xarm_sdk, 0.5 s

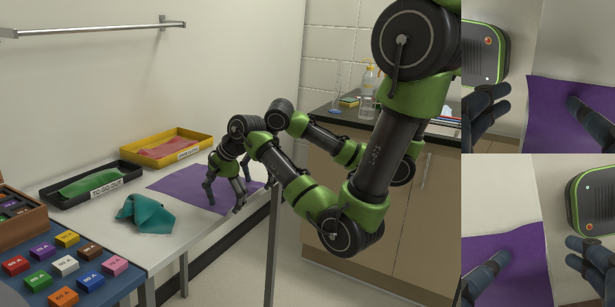R 519 -74 24, -5 0 -100, -99 9 5, 62, tips 0 -40 146, 12 39 147, -12 39 146. L 521 109 24, -5 0 -100, 100 7 -5, 62, tips 0 40 146, 12 -39 147, -12 -39 147. Base. Camera -14 890 549, 51 -77 -37, -83 -56 2
right.set_servo_cartesian([518.8, -74.1, 23.9, 177.1, -0.3, -95.4])
right.set_gripper_position(416)
right.move_thumb(0.0, -40.1, 145.6)
right.move_index(11.5, 38.9, 146.8)
right.move_middle(-11.5, 38.7, 146.5)
left.set_servo_cartesian([521.2, 108.7, 23.9, -177.0, -0.3, 94.3])
left.set_gripper_position(417)
left.move_thumb(0.0, 40.1, 145.7)
left.move_index(11.5, -38.9, 146.7)
left.move_middle(-11.5, -38.9, 146.6)
base.move(0.0, 0.0, 0.0)

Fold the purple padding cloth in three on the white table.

right.set_servo_cartesian([515.6, -73.8, 39.8, 182.0, 0.4, -95.4])
right.set_gripper_position(470)
right.move_thumb(0.0, -44.1, 145.6)
right.move_index(11.5, 42.9, 146.8)
right.move_middle(-11.5, 42.7, 146.4)
left.set_servo_cartesian([517.3, 108.1, 39.8, -182.0, 0.5, 94.3])
left.set_gripper_position(471)
left.move_thumb(0.0, 44.1, 145.7)
left.move_index(11.5, -42.9, 146.7)
left.move_middle(-11.5, -42.9, 146.7)
